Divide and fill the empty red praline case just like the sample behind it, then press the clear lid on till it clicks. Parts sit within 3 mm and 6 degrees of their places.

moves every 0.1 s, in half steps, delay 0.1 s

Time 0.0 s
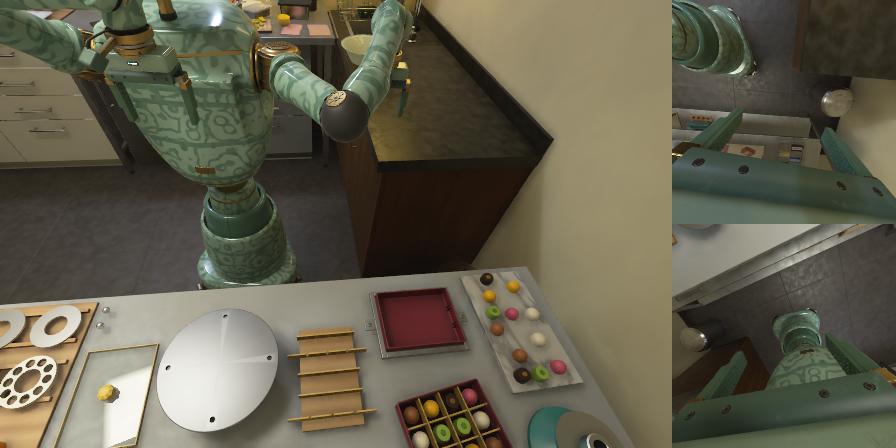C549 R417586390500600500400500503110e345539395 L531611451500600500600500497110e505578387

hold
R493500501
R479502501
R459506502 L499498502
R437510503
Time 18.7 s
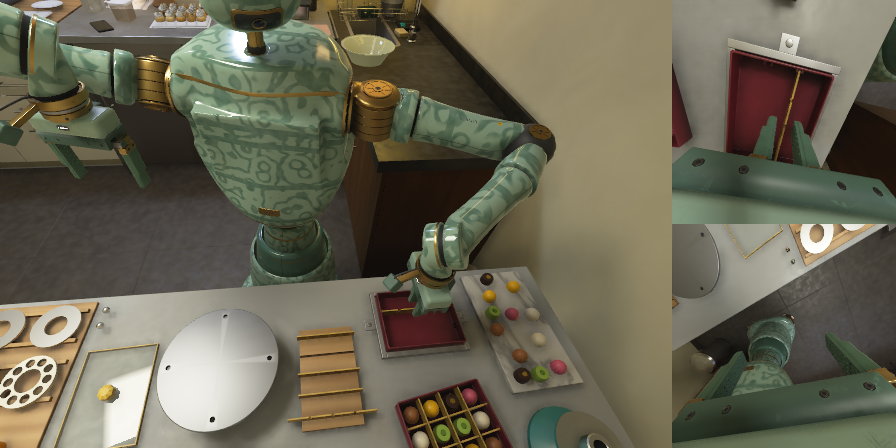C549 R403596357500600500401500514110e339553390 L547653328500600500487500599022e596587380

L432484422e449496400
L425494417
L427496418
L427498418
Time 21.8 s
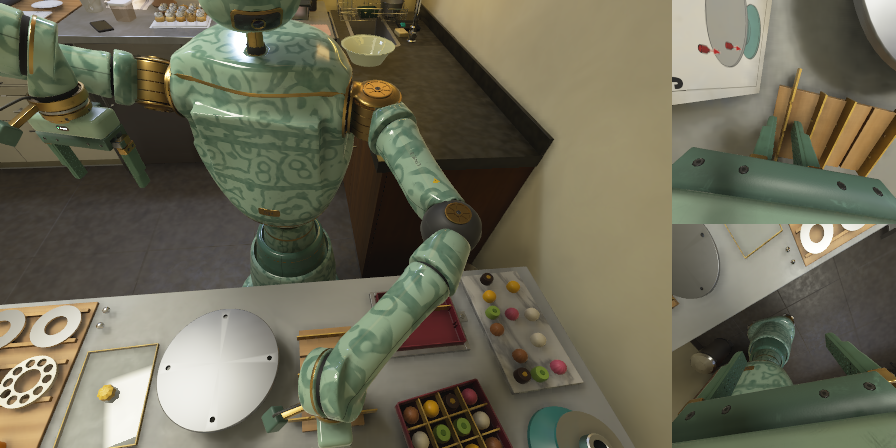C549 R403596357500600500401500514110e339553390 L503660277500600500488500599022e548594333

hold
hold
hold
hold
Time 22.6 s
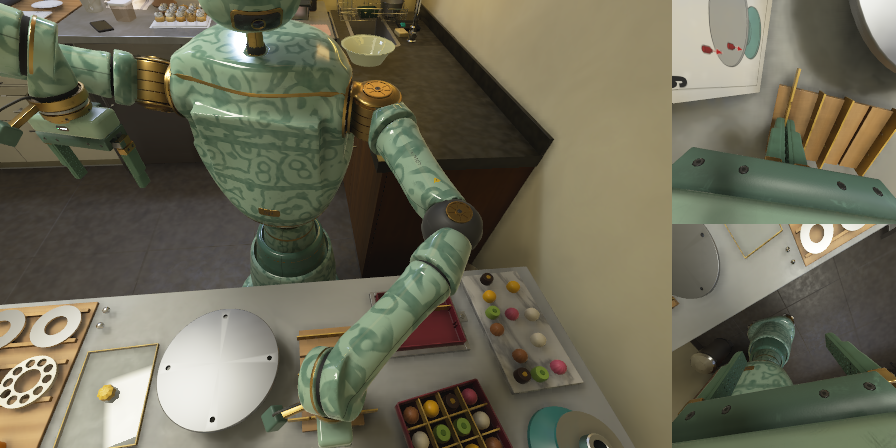C549 R403596357500600500401500514110e339553390 L504658278500600500487500599002e548593333

L502436505
L516422516501500503500
L534418531
L555440550
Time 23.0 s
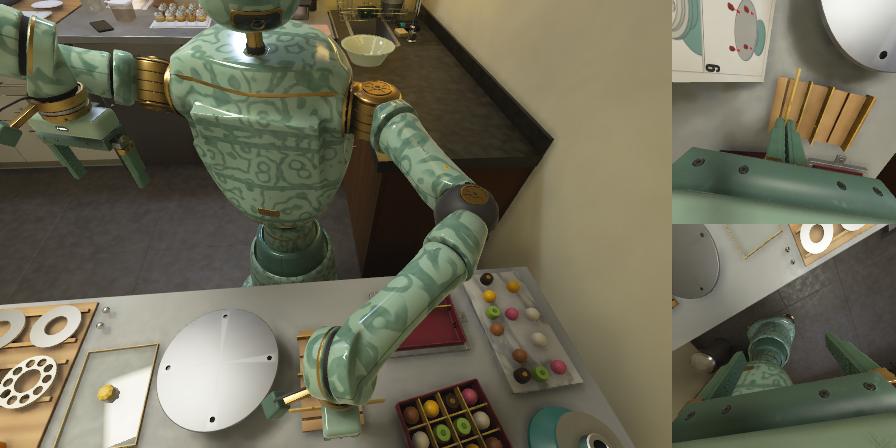C549 R402597357500600500401500514110e339553390 L506644280499600500488500599002e552586334

L571466564501500503500
L579486571
L582496575
L580500574502500501500
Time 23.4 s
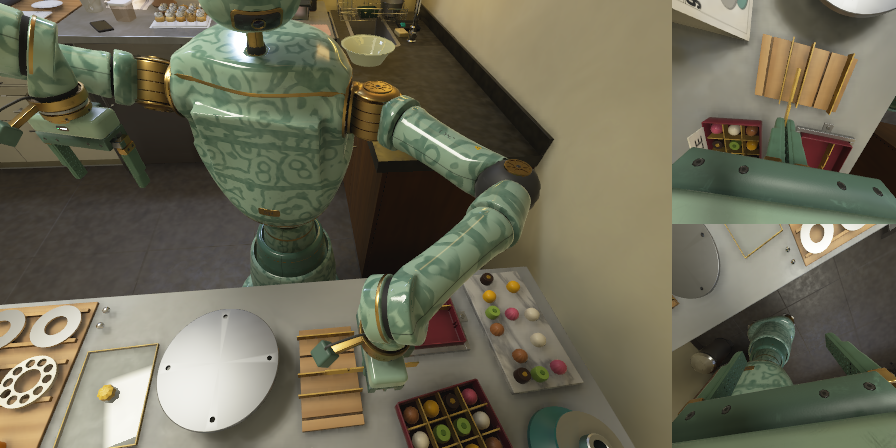C549 R403596357500600500401500514110e339554390 L521637293497600499488500599002e569582344

L580500574
L580500574
L580504574501500503500
L574520568
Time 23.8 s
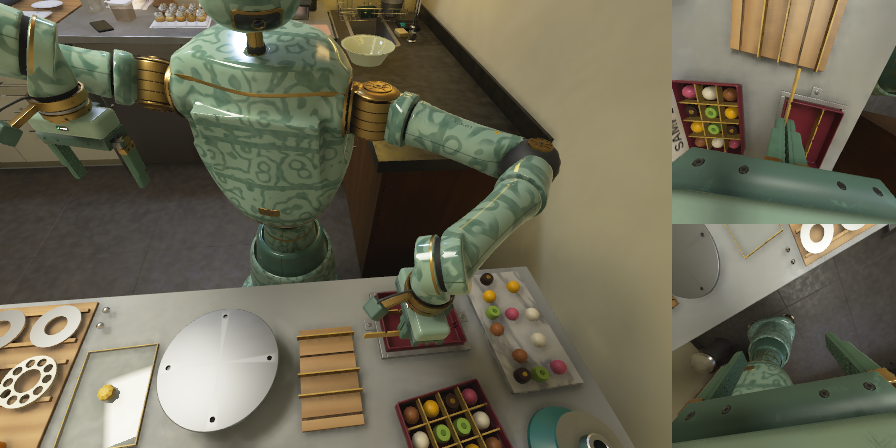C549 R403596357500600500401500514110e339554390 L537637309497600499488500599002e585582361

L564540560
L541552540500500500500
L518552517
L504542506
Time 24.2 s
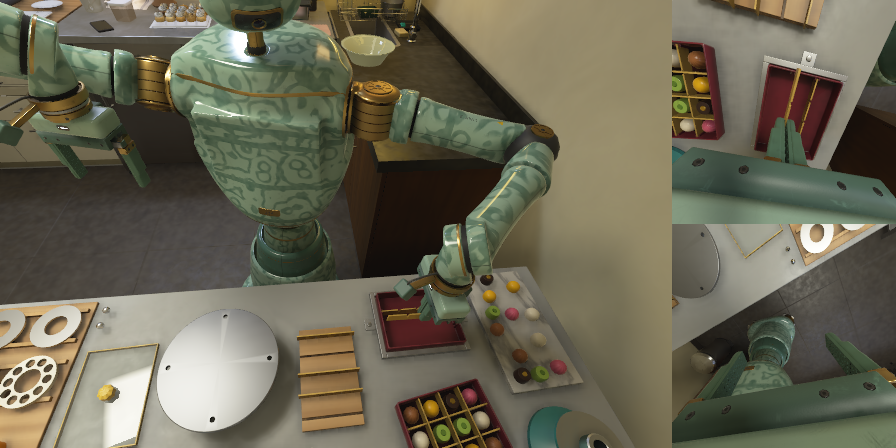C549 R403596357500600500401500514110e339553390 L549648320495600500488500599002e594586377

L501526503
L500512500
L500504500
hold
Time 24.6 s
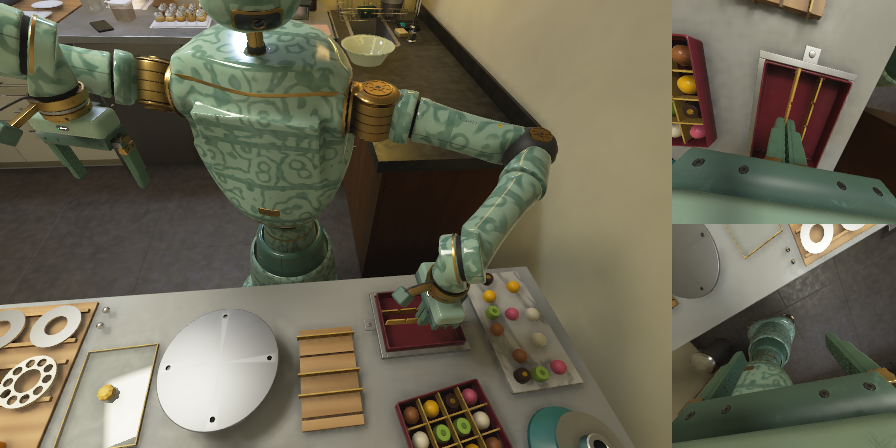C549 R403596357500600500401500514110e339553390 L549651320496600499488500599002e594586377

hold
hold
L502506501
L502512501
L502512501
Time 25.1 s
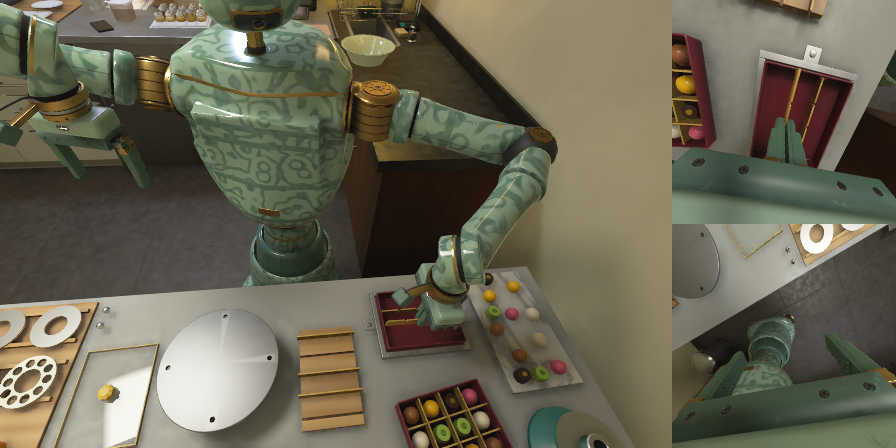C549 R403596357500600500401500514110e339553390 L549653320496600500488500599002e594587377

L501510503
L503508503
L504506501
L504506501
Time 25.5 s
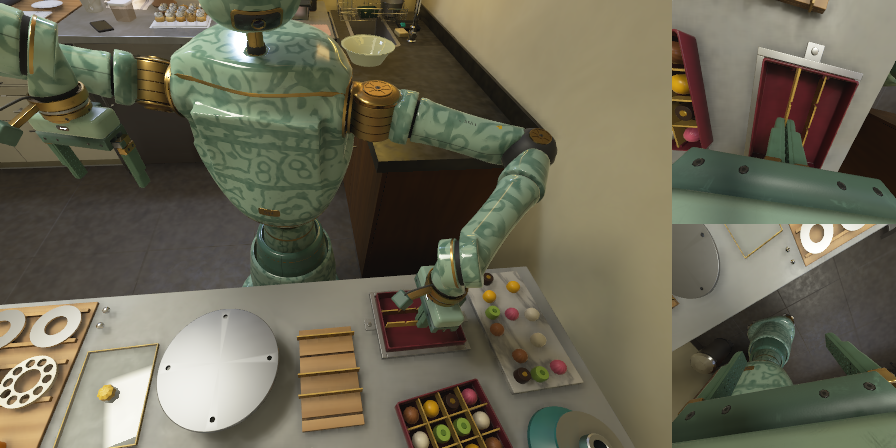C549 R403596357500600500401500514110e339553390 L550655320496600499488500599002e594587377

L502508501501500498500
L500508500501500496500
L500510500502500494500
L497514501500500494500
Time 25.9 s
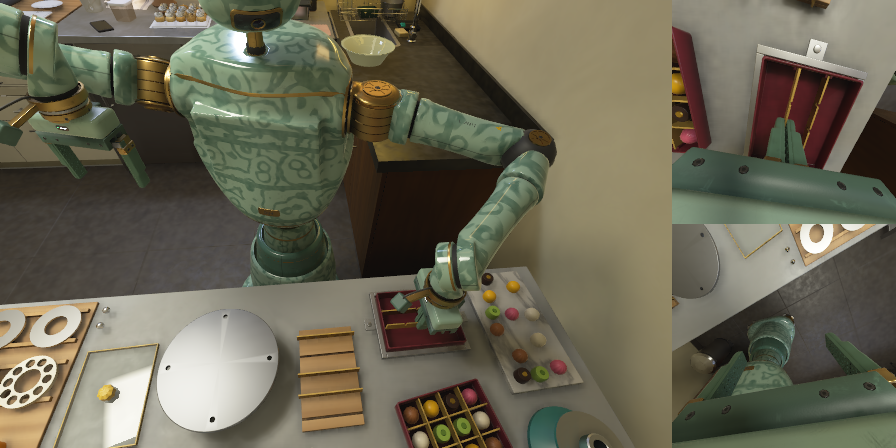C549 R403596357500600500401500514110e339553390 L550657320498600500488499599002e594587376

L497518501499500496500
L499516502
L500514500
L500510500
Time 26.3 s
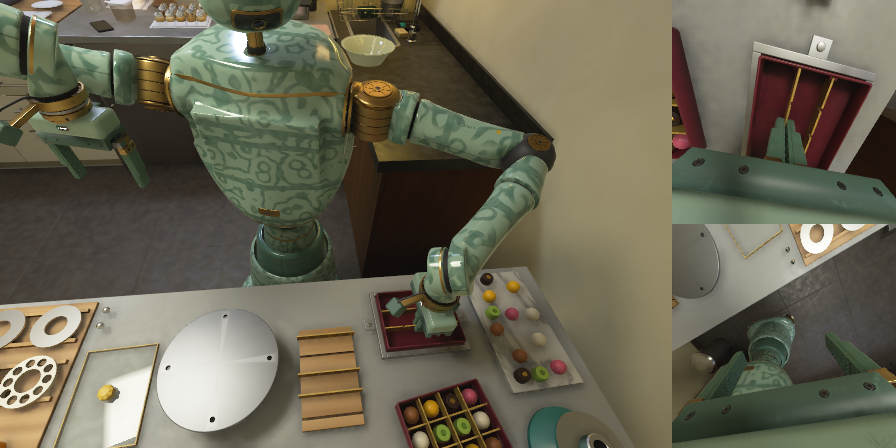C549 R403596357500600500401500514110e339553390 L550661320500600500488500599002e593588374

L500506500
L500506500
hold
hold
L500506500500500500520
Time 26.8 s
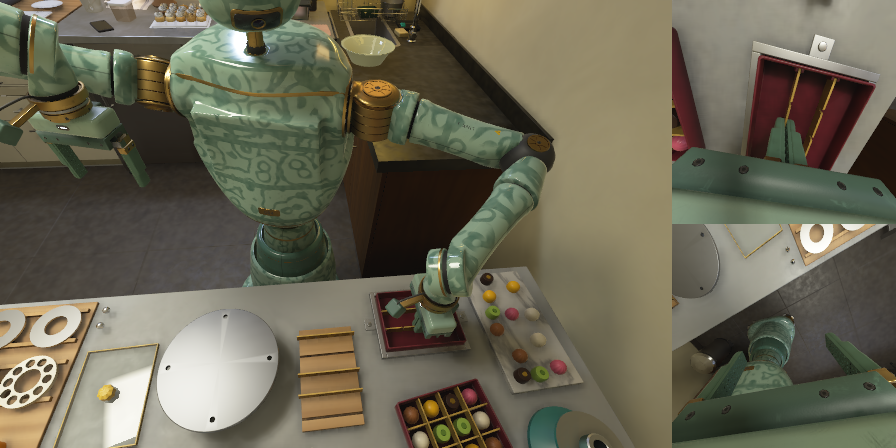C549 R403596357500600500401500514110e339553390 L550661320500600500488500599002e593588374

hold
hold
hold
L499492502
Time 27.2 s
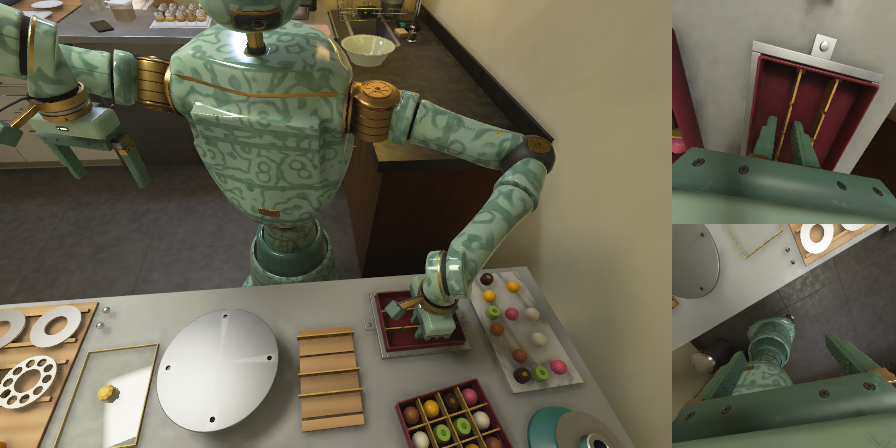C549 R403596357500600500401500514110e339553390 L550662320500600500488500599022e593589374

L501480503
L496462501
L484446499
L461446495
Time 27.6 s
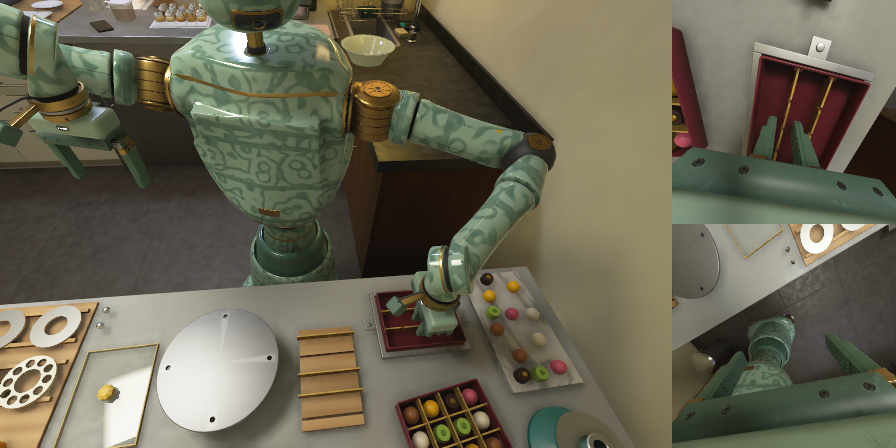C549 R403596357500600500401500514110e339553390 L549656320500600500488500599022e593587374

L431458491
L408474490
L398488489e456494426
L396496488
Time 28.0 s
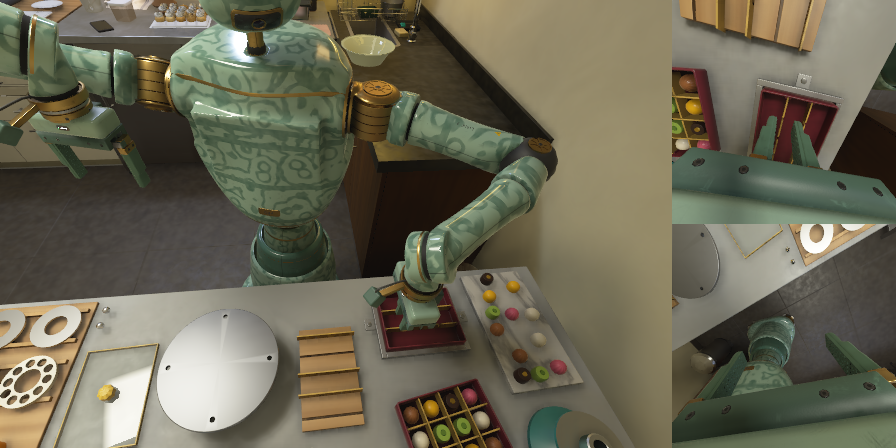C549 R403596357500600500401500514110e339553390 L536648318500600500488500599022e589586366

L398498489
L398500489
L400500489
L417506491
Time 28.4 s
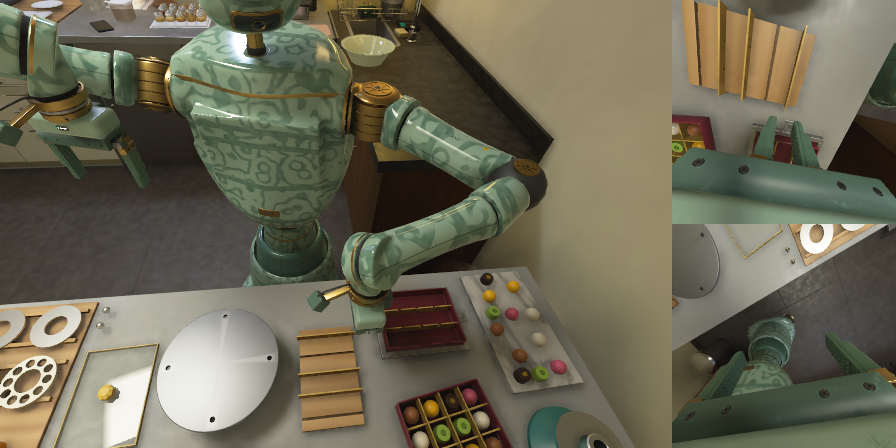C549 R403596357500600500401500514110e339554390 L514648315501600500488500599022e576586350

L445516494
L473522497
L491522501
L497516501
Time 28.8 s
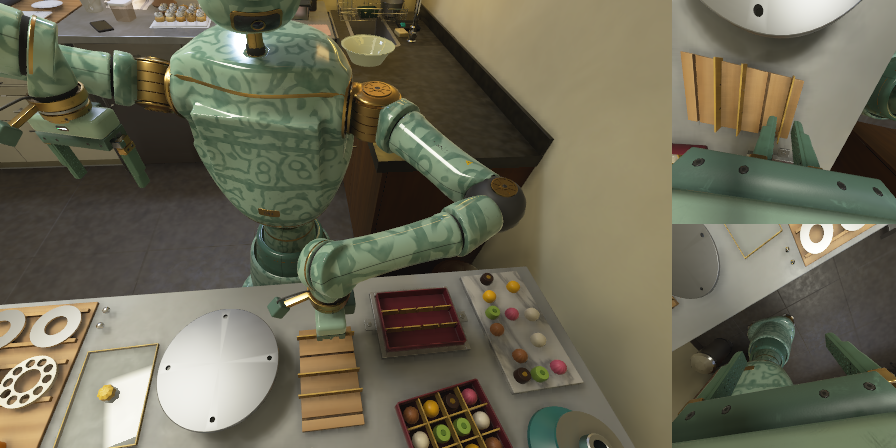C549 R403596357500600500401500514110e339554390 L501651313501600500488500599022e566589341

L500508500
hold
L502500501
hold
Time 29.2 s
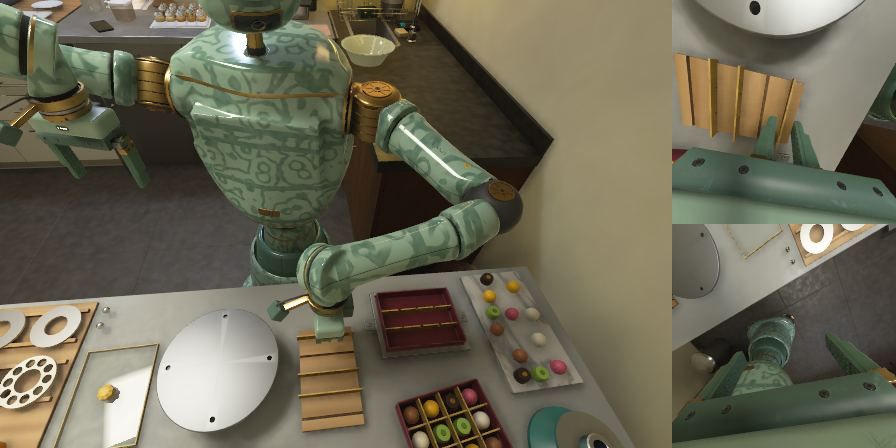C549 R403596357500600500401500514110e339554390 L500653313500600500488500599022e566590341

hold
hold
L499508502
L499518502
L502524501
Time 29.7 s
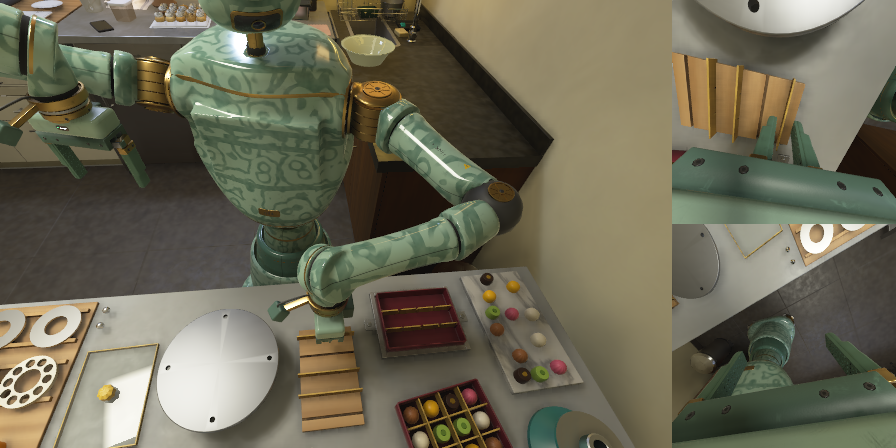C549 R403596357500600500401500514110e339554390 L500655314500600500488500599022e566591341

L502524501
L501520503
L499514502
hold
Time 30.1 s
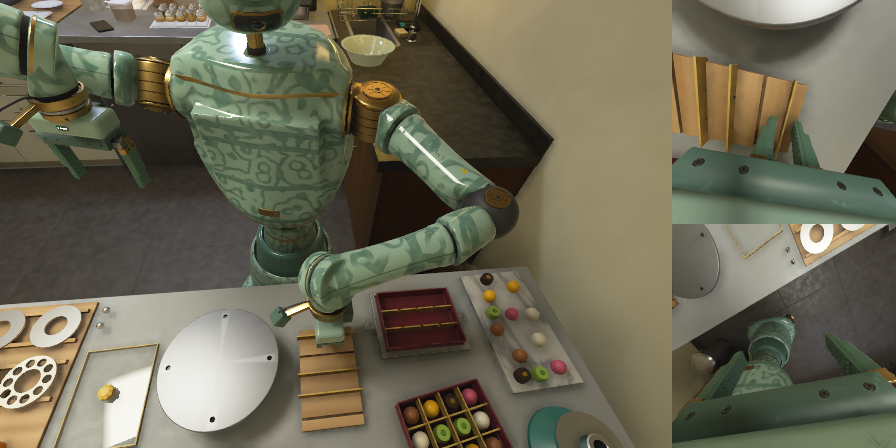C549 R403596357500600500401500514110e339554390 L501660314500600500488500599022e566593342

hold
hold
L502500501500500500478
hold
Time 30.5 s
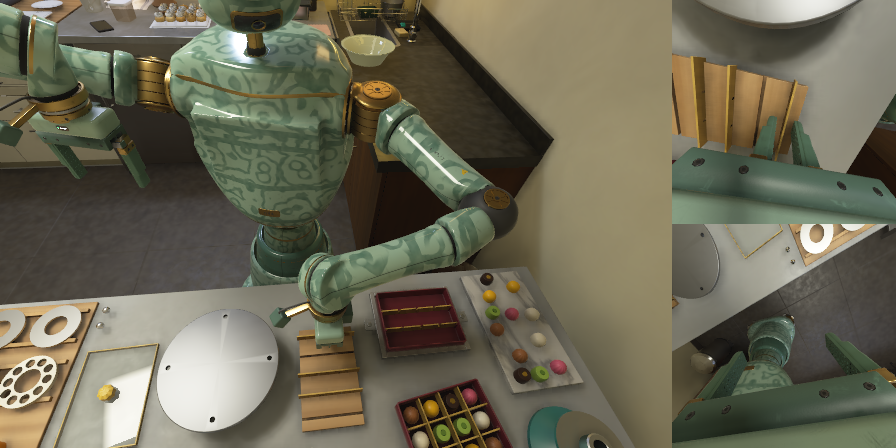C549 R403596357500600500401500514110e339554390 L501660314500600500488500599002e566593342

hold
hold
hold
hold
L500488500
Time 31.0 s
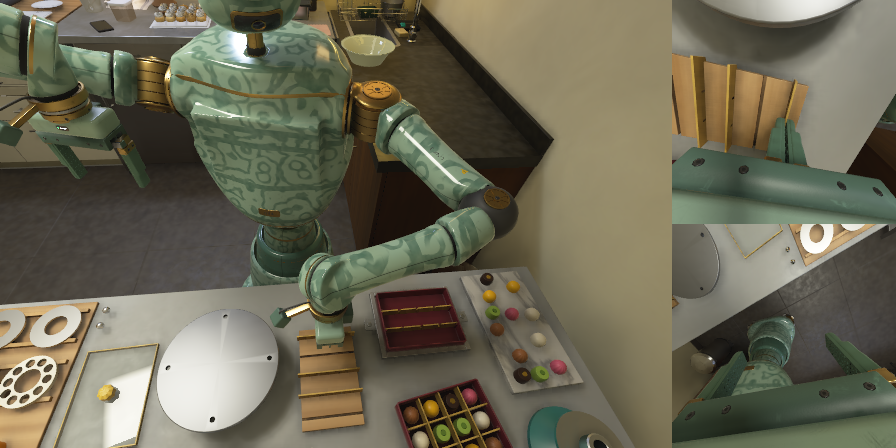C549 R403596357500600500401500514110e339554390 L501660314500600500488500599002e566593342

L500474500500498500500
L506462502500494500500
L511458504500488500500
L521462507500476500500
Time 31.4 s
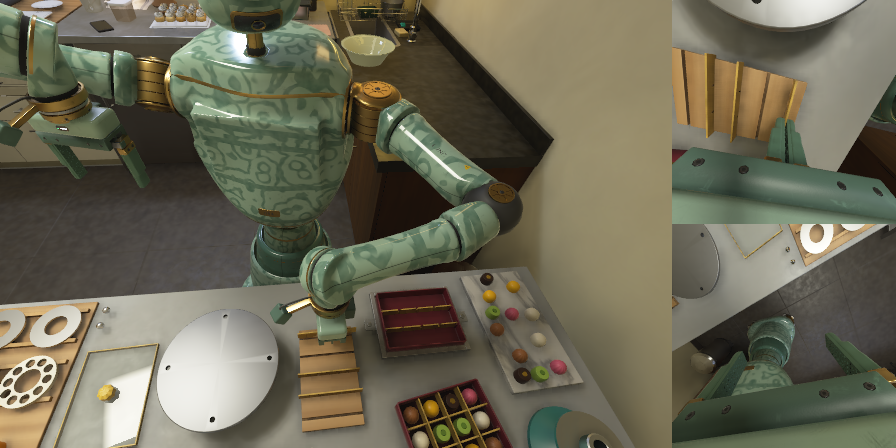C549 R403596357500600500401500514110e339554390 L501654314500600500485500599002e566591342

L532466507498468499500
L541476510498466499500
L545484509497464501500
L547490510497464501500
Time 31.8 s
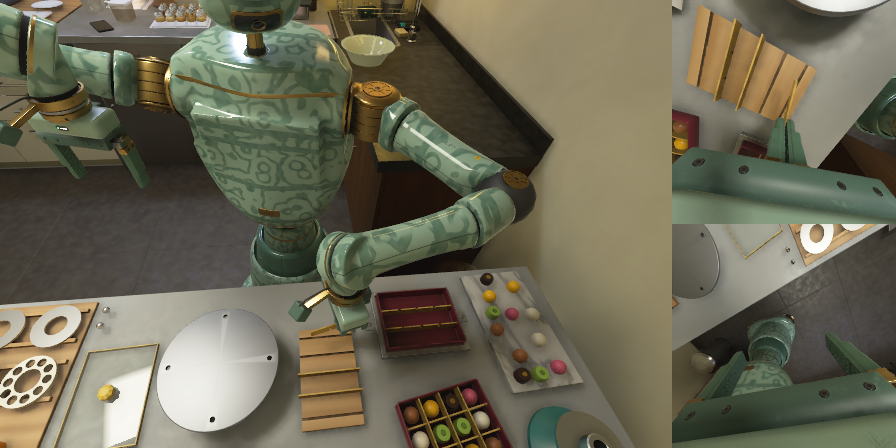C549 R403596357500600500401500514110e339554390 L509648315500600499462501593002e572588346

L547496510500464500500
L547498510500464500500
L547500510500464500500
L547500510498466499500
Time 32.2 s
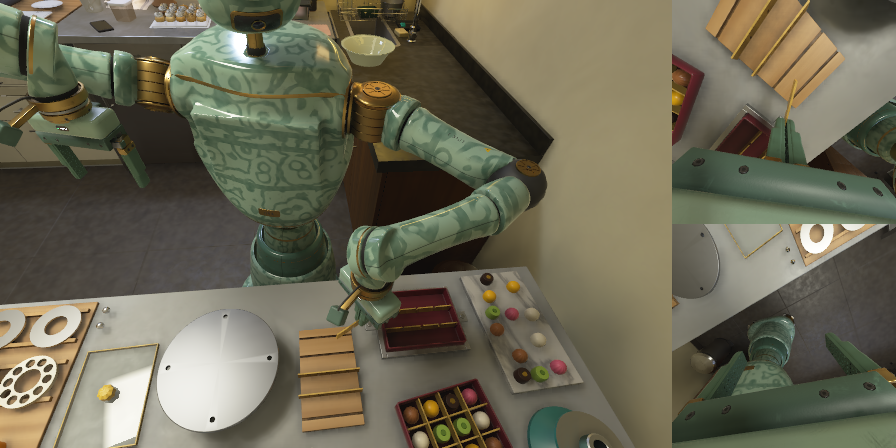C549 R403596357500600500401500514110e339554390 L519647317500600498438501579002e580588354

L547500510498466499500
L547498512498466499500
L547498510497464501500
L547500510499464502500
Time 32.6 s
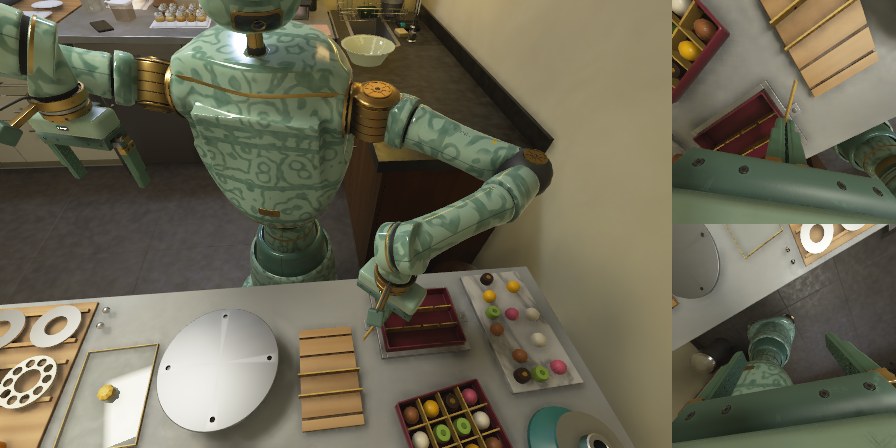C549 R403596357500600500401500514110e339554390 L529647319500600497420502560002e586588362

L547500510500466500500
L549500510498466499500
L547498510497466501500
L547498510497464501500
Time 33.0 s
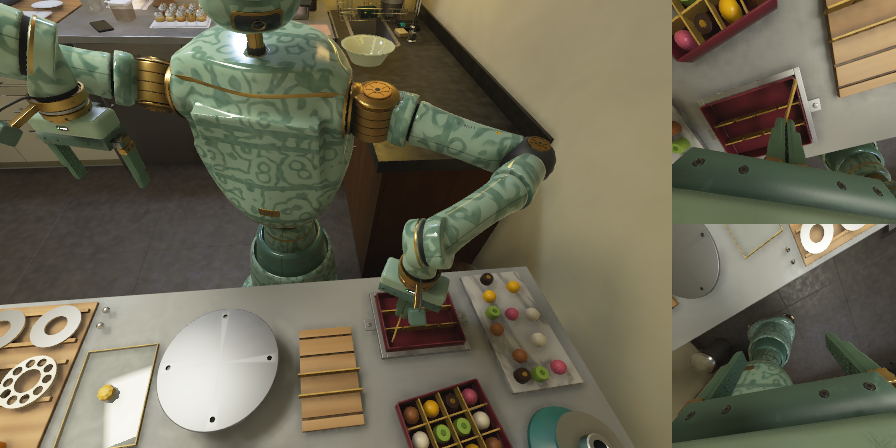C549 R403596357500600500401500514110e339554390 L541647322500600495406502534002e593588374

L547500510499464502500
L547500510499466502500
L547498510497466501500
L547498512497464501500
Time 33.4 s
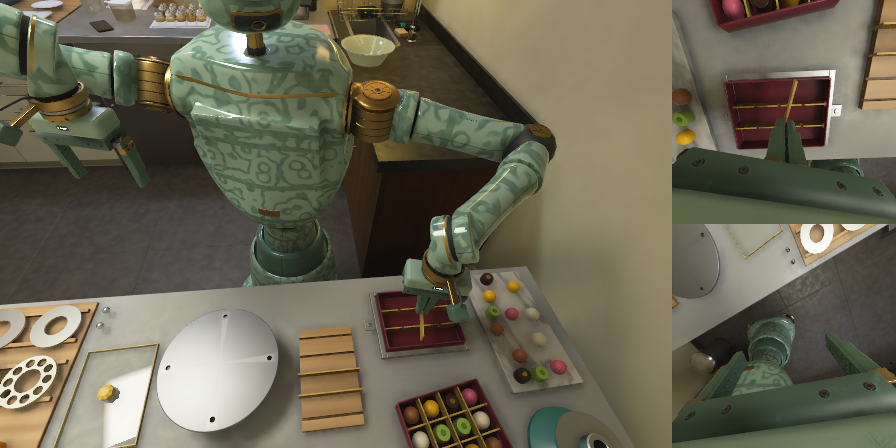C549 R403596357500600500401500514110e339554390 L550647324500600494401501511002e596587380

L545500511499466502500
L540504507500476500500
L532510507500486500500
L517516506500494500500
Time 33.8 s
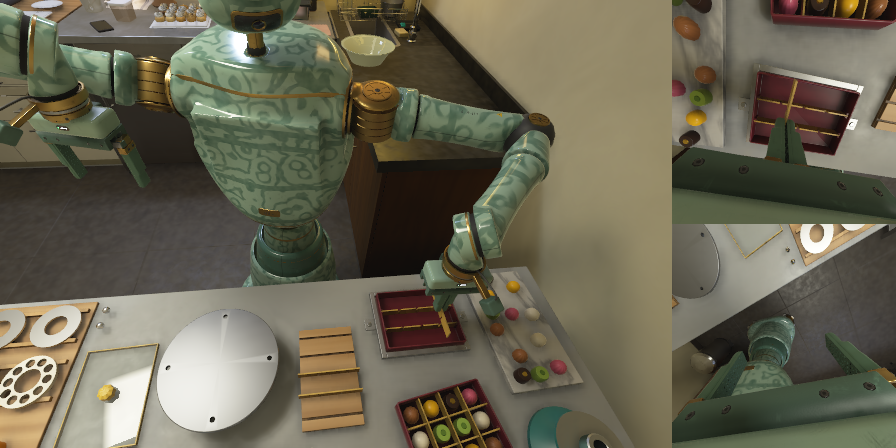C549 R403596357500600500401500514110e339554390 L559648325501600494401500490002e598586388

L506518502
L500512500
L498506499
hold
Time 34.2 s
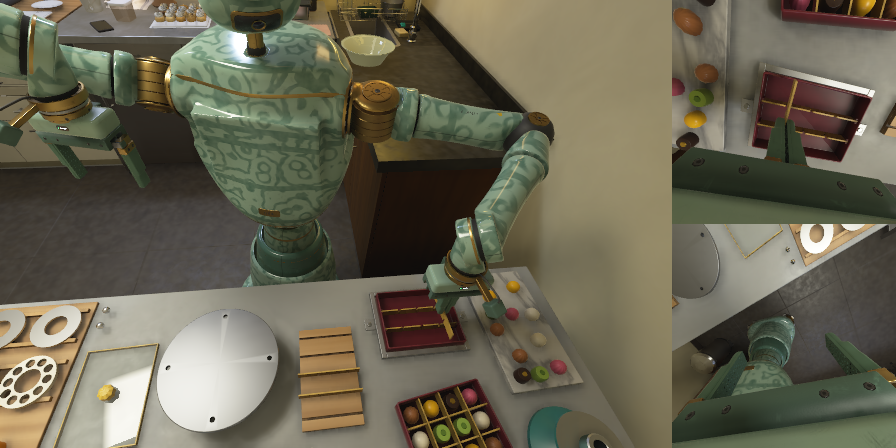C549 R403596357500600500401500514110e339554390 L561651326501600494401500488002e598586390

hold
hold
L499506502
L499512502
L499512502
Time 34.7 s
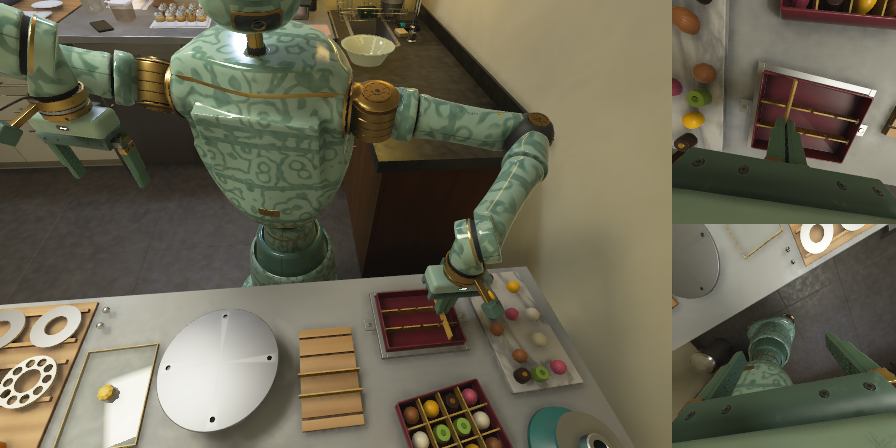C549 R403596357500600500401500514110e339554390 L561652326501600494401500488002e598586389

L499510502497498501500
L499508504
L500506506500500500500
L501506504
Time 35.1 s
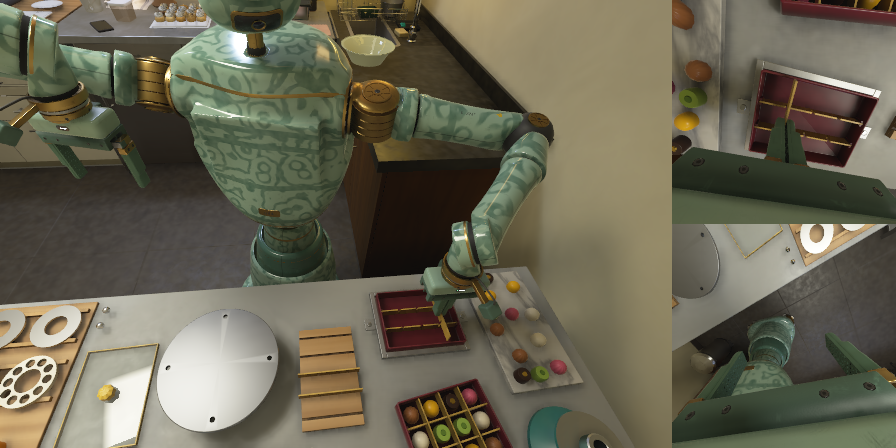C549 R403596357500600500401500514110e339554390 L560655326500600493401499487002e598586390

L499506502504500501500
L500508500508500501500
L501510498508500501500
L501514498506500500500
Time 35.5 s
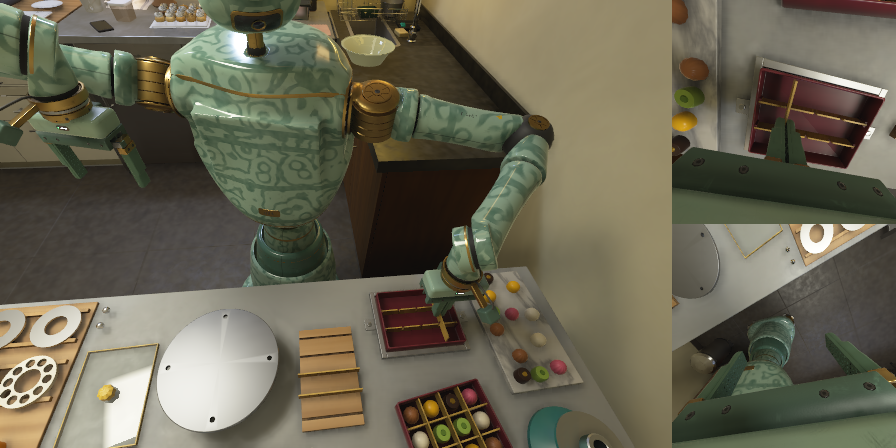C549 R403596357500600500401500514110e339554390 L560656327500600497401500487002e598586388

L500516500506500500500
L500516500
L500514500
L499510502
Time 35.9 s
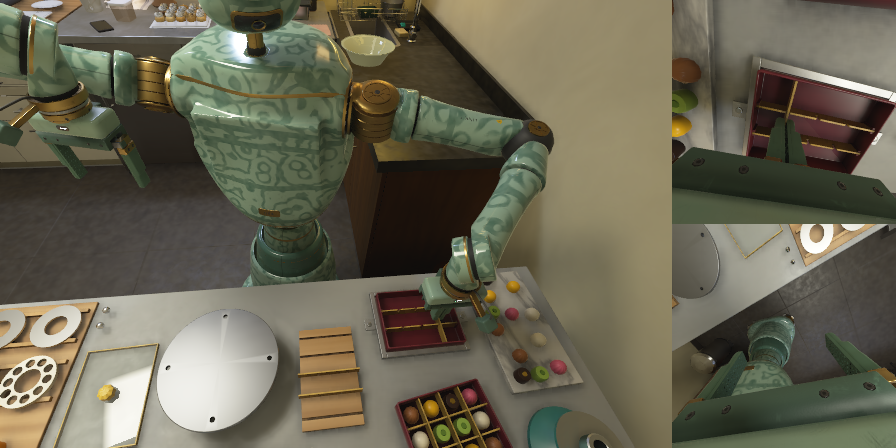C549 R403596357500600500401500514110e339554390 L561660326500600501401500487002e597588386

L499508502
hold
hold
L500506500500500500521
hold
